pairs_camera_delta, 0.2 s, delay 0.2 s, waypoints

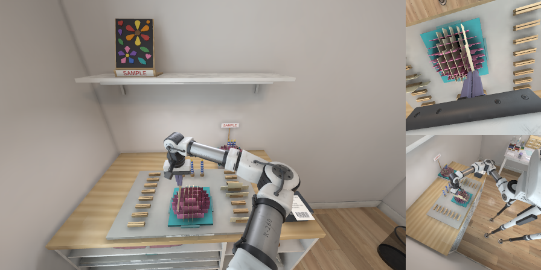R -108 222 631, 0 87 50, -100 2 -3, 0. Base. Camera 654, 0 -87 -49

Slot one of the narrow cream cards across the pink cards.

position x=+0 y=+15 z=+8 rotation rx=+0.0 ry=+0.1 rz=+0.0 | base forward=+0 left=+0 turn_left=+0.0
